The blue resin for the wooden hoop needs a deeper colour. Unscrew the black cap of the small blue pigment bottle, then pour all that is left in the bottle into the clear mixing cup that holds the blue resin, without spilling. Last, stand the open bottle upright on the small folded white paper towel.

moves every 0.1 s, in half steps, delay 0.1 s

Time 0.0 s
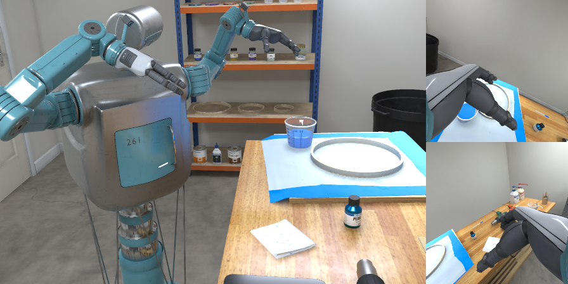C521 R472563518572561532540501408096t515488623i521606624m504606625e384567478 L554565620530547417409488461096t515512623i521394624m504394625e495591697

hold
R500494500 L500496500e491492504
R499482503e503490503 L499482503e475468509
R497466503e506480504 L497466503e468444512
R497452503e505468507 L497452503e471432513
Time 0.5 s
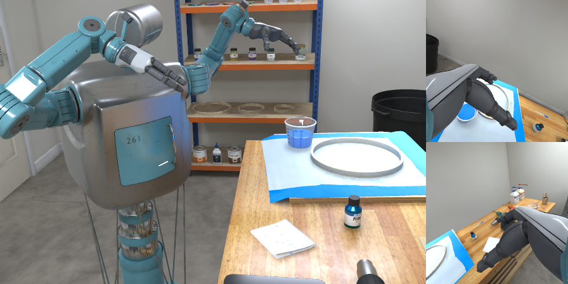C521 R472560519572561532540501408096t515488623i521606624m504606625e384566478 L554562620529547417409487461096t515512623i521394624m504394625e493588697

R498452501e501464508 L498452501e478434510
R500462500e501470506 L500462500e484448509
R502466499e500472504 L501466497e488452508
R502466499e498472505 L502466499e489452509
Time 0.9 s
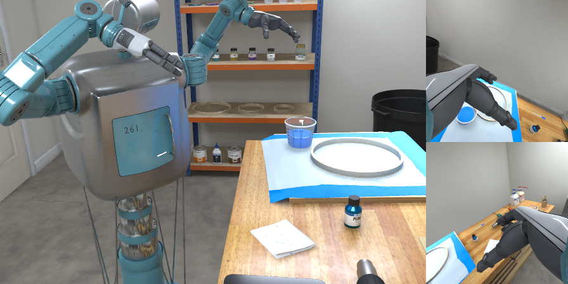C521 R471551519572561532540501408096t515488623i521606624m504606625e385559480 L554553620530547417409488461096t515512623i521394624m504394625e488575699

R500464500e496468506 L500462500e489448509
R500460500e496466506 L500462500e488446508
R501464497e498468505 L500464500e488448508
R501466497e497470503 L502464499e487446506
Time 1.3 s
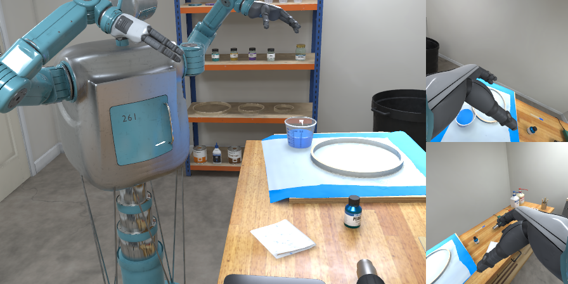C521 R471543519572561532540501408096t515488623i521606624m504606625e384552481 L554545620529547417409488461096t515512623i521394624m504394625e486563701

R502470499e497472503 L501470497e485448506
R501484497e498484501 L501484497e485462505
Le490482502
hold
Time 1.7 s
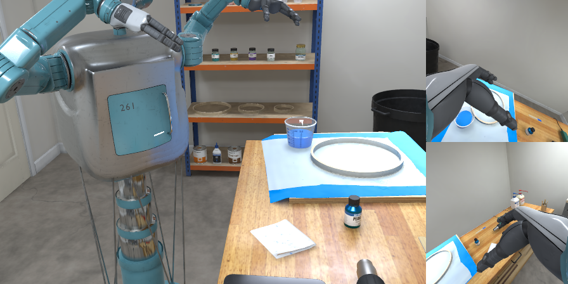C521 R472538519572561532540501408096t515488623i521606624m504606625e384547482 L554540620530547417409488461096t515512623i521394624m504394625e483553702

hold
hold
hold
R500500500m500497500 L500500500
Ri498500500m500480498
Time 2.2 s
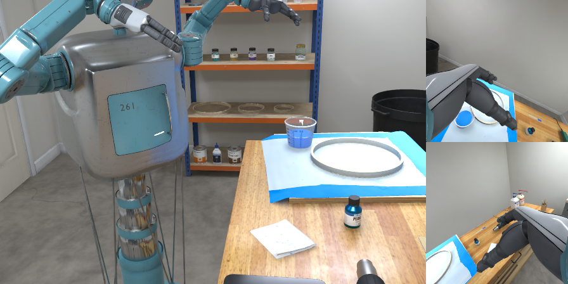C521 R472538518572561532540501408096t515488623i521606624m504606625e383547482 L554540620530547417409488461096t515512623i521394624m504394625e483553702

Ri496500500m500453483
Ri495500500m502443459
Ri496500500m502458453
Rm502482465
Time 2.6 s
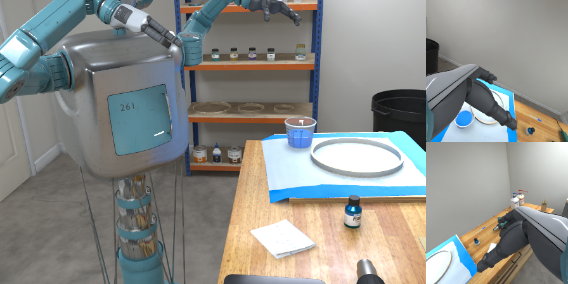C521 R472538518572561532540501408076t515488623i517605624m505552599e384547482 L554540620530547417409488461096t515512623i521394624m504394625e483553702

hold
hold
R504504509510496498500t500501500i499495501 L504498494501502497500t500499500i500501500m500501500
R511508519523492497500t500506501i500489501 L509496485502506495500t500494501i500506501m500507500e530508498
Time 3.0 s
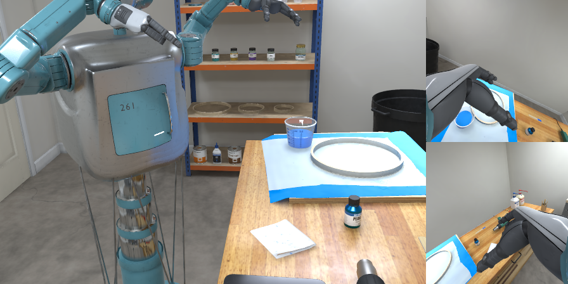C521 R472538519572561533540502408071t515488623i516605624m506543575e383547482 L554540620530547417409488461096t515512623i521394624m504394625e483553702

R518512536544484496500t500512501i500484501 L518494472506510489500t500489501i500512501m500512500e554512494
R524514549561478495500t500515501i500486500 L524492461507514486500t500492501i500507501m500512500e560506491
R522512554571476497500t500513500i500487500 L527490453506518484500t500494500i500505500m500505500
R515506553574478500500t500512500i500488500 L527490448505518482500t500499500i500501500
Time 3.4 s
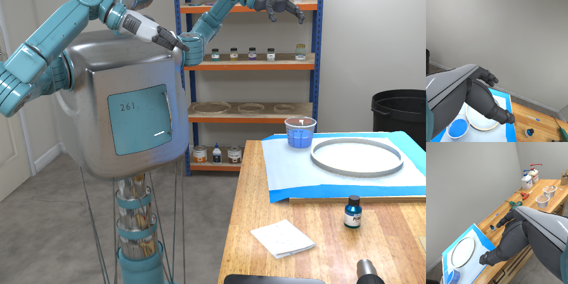C521 R476540528568542560551531420050t515501624i515588625m506543575e386555481 L558539613526548416405497468083t515502624i521404626m504406625e492554701

R510500548575480502500t500513500i500494500 L527490448505518482500t500486501i500509501m500503500
R507496545574482504500t500506500i500495500 L527492447503518483500t500497500i500501500m500502500
R504492540576482508500t500504500 L528496444502520484500t500491501i500505501m500503500
R502488534575484511500t500503500 L528498439502520484500t500504499i500498499m500501500
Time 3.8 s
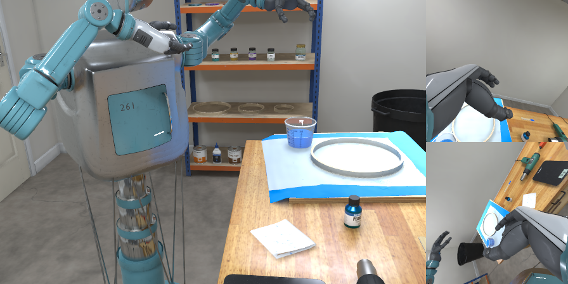C521 R477538539557503582559568456033t515513624i515579625m506543575e391568481 L564537601520548415402510482072t515495625i521409626m504408625e503552698

R500484529574484513500 L530500439499520483500
R498482525572484514500t500503500i500496500m500500499 L530504434497520484500
R497480519573484516500t501513498i501485498m500500497 L530508434496520486500
R499480512574482518500t500503500i500497500m500501500 L530512434495518489500
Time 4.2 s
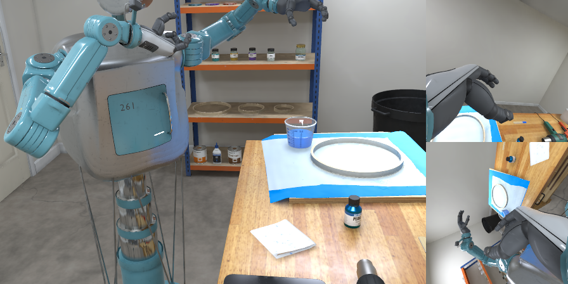C521 R477533545550463578554584506029t515516624i515576625m506543574e394581484 L570537588513546412402521497075t515498624i521408625m504408625e515553692

R498478505572482520500t500499500i500504500m500500501 L531518436493516490500
R499478503571482521500i499509501 L532524438492514492500
R499476498569482522500 L530530441491512495500
R501476493570480524500 L529536443490510498500
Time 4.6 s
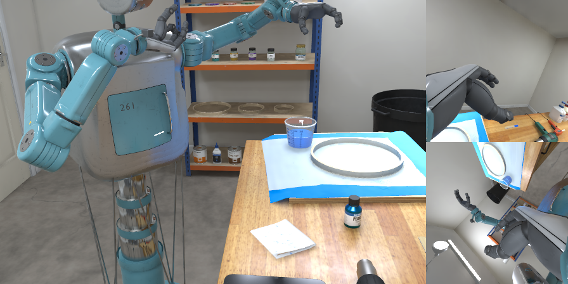C521 R476528545549436560539577550027t515518624i515576625m506543574e398592488 L575541575506542409404527507076t515498624i521408625m504408625e526555684

R501480487570480524500 L528542446493508499500
R503482483570480524500 L527546448493506499500
R504484479570478524500 L526550451492504501500
R507486475570478524500 L525554454493502503500
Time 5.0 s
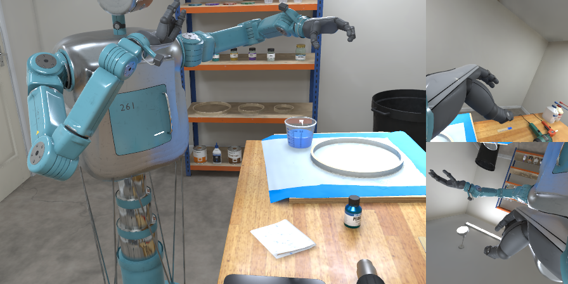C521 R477523542555422530518546587029t515517624i515577625m506543574e400601493 L581549563500537407405529512076t515498624i521408625m504408625e534558677

R509488472568478525500 L523556457495502502500
R510492469567476523500 L520558461497500503500
R511496465569476522500 L519562463498498505500
R512500464569476522500 L518564466498498505500
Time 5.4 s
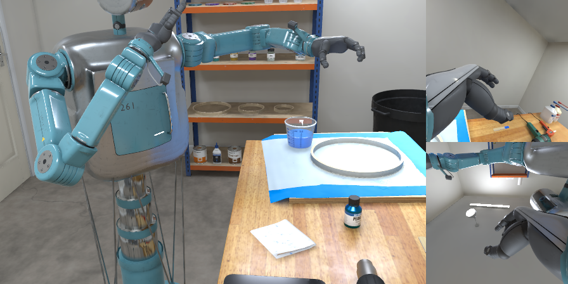C521 R480520533568427497495491600029t515517624i515577625m506543574e401608499 L586563553497533406404527512076t515498624i521408625m504408625e539561670

R514506463569474522500 L514566468498498505500
R516510462569474522500 L512566468498496505500
R517514460568476520500 L510566469498496505500
R521520458570476519500 L509566470501496506500
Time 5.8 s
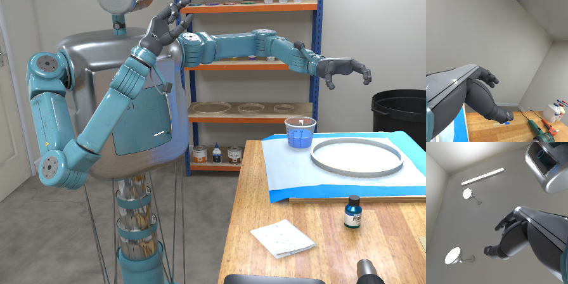C521 R483522524582447478483442580029t515517624i515577625m506543574e401613503 L589577546498531405403523510076t515498624i521408625m504408625e543566663

R522524460569476517500 L508568473502496505500
R522530462569476517500 L506568473502496505500
R522536462571476517500 L502568475501496508500
R524540461572478514500 L502570475503494507500
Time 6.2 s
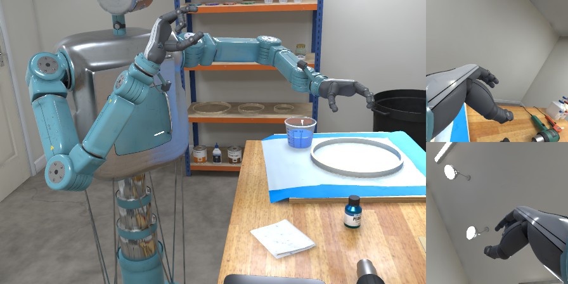C521 R488528516591468473482412543029t515517624i515577625m506543574e402618509 L590589540499532405402519508076t515498624i521408625m504408625e546571656

R525544463572480514500e514522537 L500570476503496507500e502546471
R527550466572480514500 L498570477503496507500e497556473
R524556470572482514500 L496572480505496507500e493556475
R525560472572484514500 L493570479505496507500e490556474
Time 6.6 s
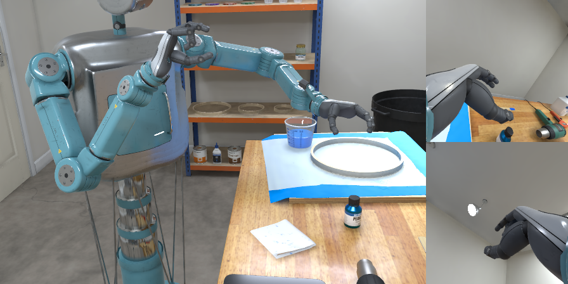C521 R494540508598495479491402482029t515517624i515577625m506543574e405623517 L590607535500534406401513505076t515498624i521408625m504408625e547581650

R525564478574484513500e512512527 L493570479505496507500e488558473
R526570480574486513500e500502500 L493570479505496507500e483558472
R523574483574490513500e493494484 L490570478505496507500e480558474
R523576488575492515500e491488475 L487570480505496507500e477558473
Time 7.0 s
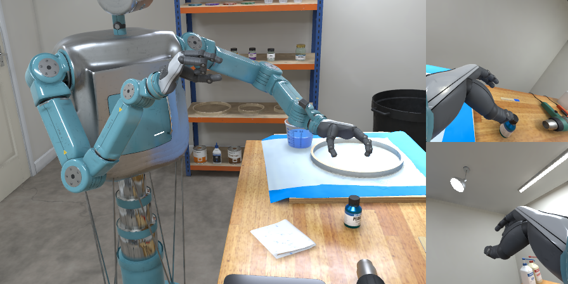C521 R500555504599513493505425433029t515517624i515577625m506543574e407626523 L589622530500538407400508503076t515498624i521408625m504408625e544593644

R522580495576492514500e493486468 L486570482505496507500
R522582499575494515500e492482466 L486568482505496507500
R517578503567498514500e494480466 L486562482505498507500
R513566505558500513500e494480468 L486552484505498507500
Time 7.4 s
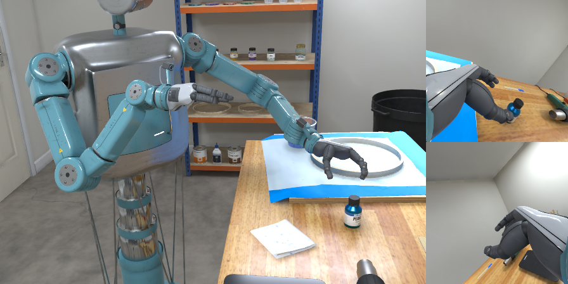C521 R504573503597523508514472405029t515517624i515577625m506543574e405623517 L586637526501541409400503500076t515498624i521408625m504408625e540604638

R509548505542500510500e494482472 L489538490504498505500
R506530504525500507500e496484476 L493522494
R502514504511500504500e497490484 L499510498
R501504502 L499502498
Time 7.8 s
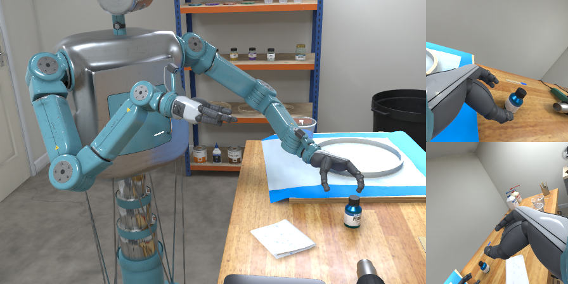C521 R506582505596525514515499401029t515517624i515577625m506543574e403620511 L584644525500543410400500499076t515498624i521408625m504408625e537607634

hold
hold
L506508493t500496500i500504500m500503500
L511518484503500501500t500493500i500506500m500505500
L510526469i500506500m500505500
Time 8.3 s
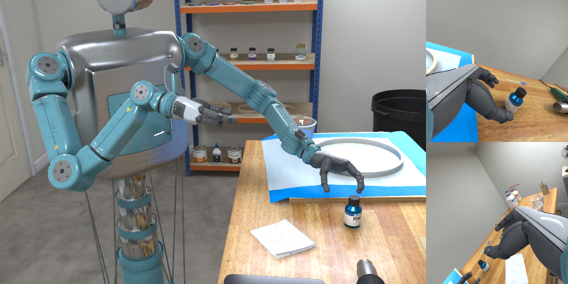C521 R506582505596526514515500401029t515517624i515577625m506543574e403619510 L584645524501543410400500499075t515498624i521408625m504409625e537608633

L507528457t500494500i500506500m500505500
L503528448t500495500m500502500
L501528447t501482499i500512500m500506500e473524435
L500524452t500496500i500503500m500501500e471522439
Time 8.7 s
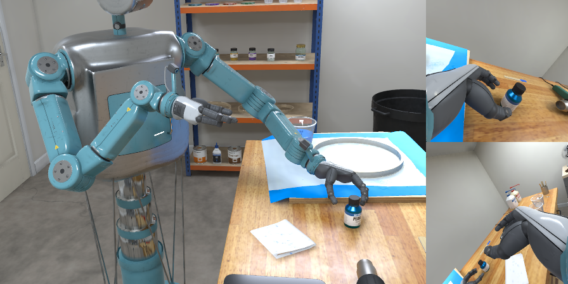C521 R506582505596526514515499401029t515517624i515577625m506543574e403619510 L586650515500544410400500500060t515490624i521416625m504415625e535611623

L500520461t500503500i500499500m500501500e476512445
L500514471e484504459
L499510483
L500504491
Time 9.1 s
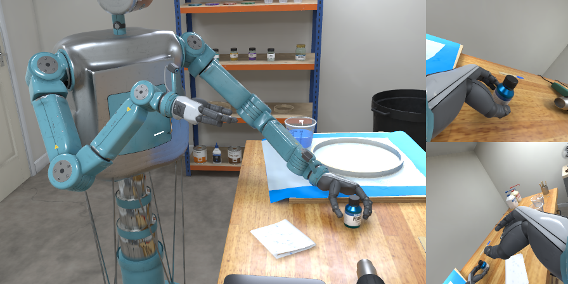C521 R506582505596526514515499401029t515517624i515577625m506543574e403619511 L586654507500544410400500500054t515486624i521419625m504416625e530614611

Li500499500
L500500500
hold
Lt500496500i500503500m500503500
L501498502t500494500i500505500m500505500
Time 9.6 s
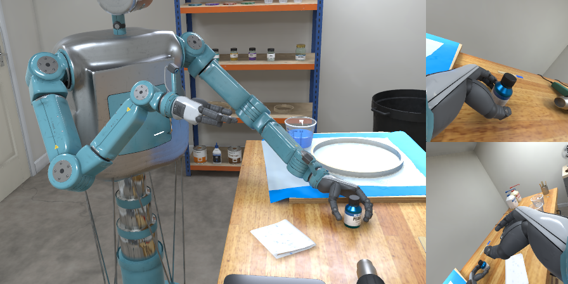C521 R506582505596526514515499401029t515517624i515577625m506543574e403619510 L586655506500544410400500499058t515489624i521417625m504416625e529615609

L502496504499500498500i500505500m500505500
Lt500495500i500505500m500505500
Lt500496500i500505500m500505500
Li500505500m500505500
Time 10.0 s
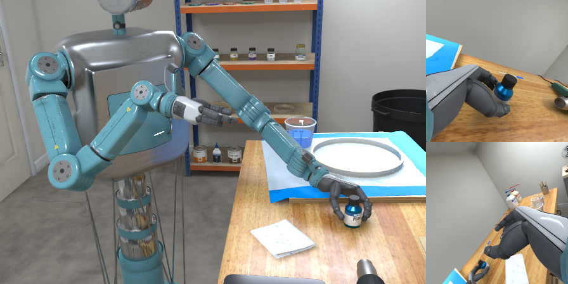C521 R506582505596526514515499401029t515517624i515577625m506543574e403619510 L586655506501544410400501499046t515483624i521423625m504422625e529615610

Lt500497500i500505500m500505500
Lt500497500i500505500m500505500
Lt500501500i500499500m500505500
Lt500499500i500501500m500501500
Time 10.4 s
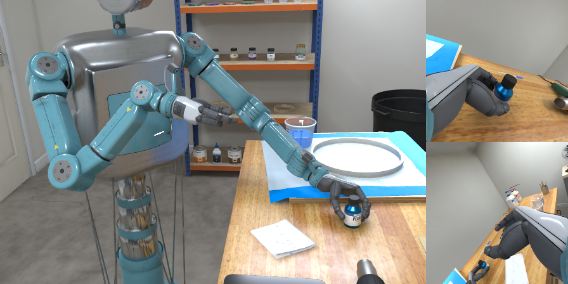C521 R506582505596526514515499401029t515517624i515577625m506543574e403619510 L586655506501544410400501499039t515482624i521427625m504428626e529615610

Lt501484497i500510498m500504498
Lt502468491i499520495m500509497
Lt504459485i499526491m500513495
hold
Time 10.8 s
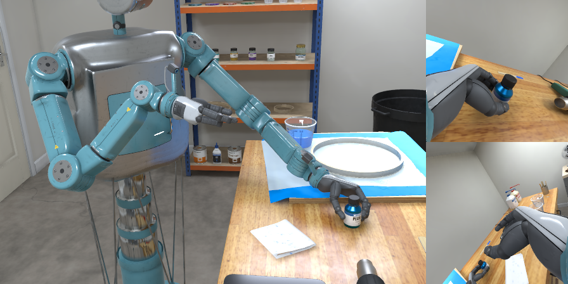C521 R506582505596526514515499401029t515517624i515577625m506543574e403619510 L586655506501544410400501499037t515480624i521429625m504428625e529615610

Lt504460485i499527491m500515495
L500498500
L500488500
L497474499
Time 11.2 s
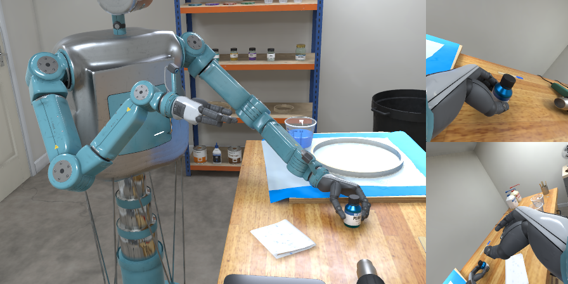C521 R506582505596526514515499401029t515517624i515577625m506543574e403619510 L586654506501544410400500499035t516479624i520429625m503429625e529615610

L496448500498502501500
L492426501
L481410502500508500500e546452539
L470400500502512499500e548444540
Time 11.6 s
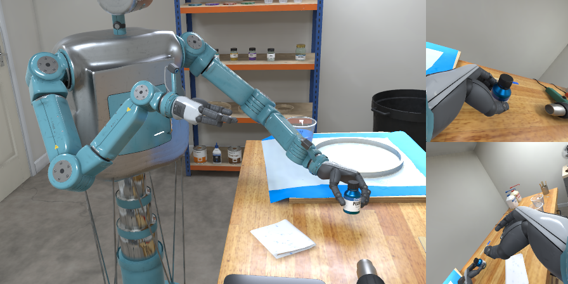C521 R506582505596526514515499401029t515517624i515577625m506543574e403619510 L584642506500543410400500501034t516479624i520430625m503429625e534611615

L460400503500514500500e541446539
L446406502500516500500
L435412502500518500500
L426420502500518500500
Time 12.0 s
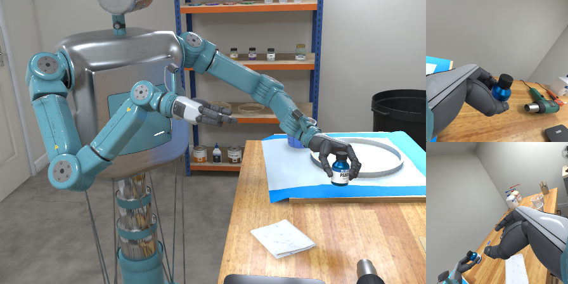C521 R506582505596526514515499401029t515517624i515577625m506543574e403619510 L574621507490544411401500511034t516479624i520430625m503429625e542600623

L418430502500516500500
L411438502500516500500e512474512
L407444502500518500500
L403454504500518500500
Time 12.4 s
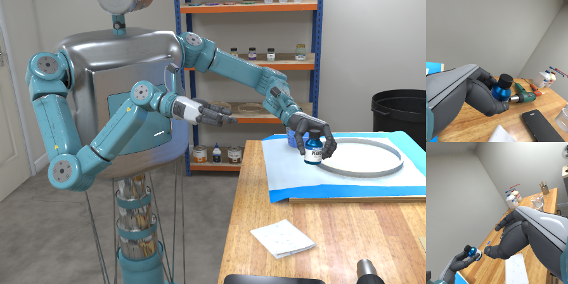C521 R506582505596526514515499401029t515517624i515577625m506543574e403619510 L556607507480544412403501523034t516479624i520430625m503429625e545594627

L400462503498518501500t503460484
L400468501498520501500
L406478500500518500500e501498488
L418486502500516500500
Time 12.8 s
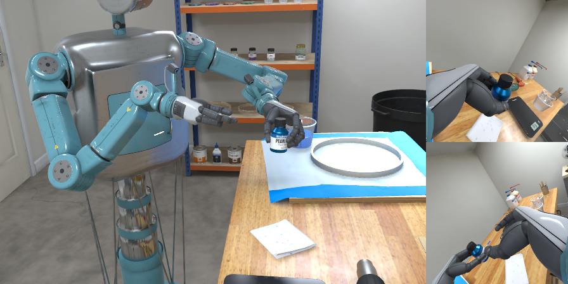C521 R506582505596526514515499401029t515517624i515577625m506543574e403619511 L534599508468544416407501535034t515479624i520430625m503429625e546593626

L442494502500514500500
L465498500501510502500
L485500500
L496500500
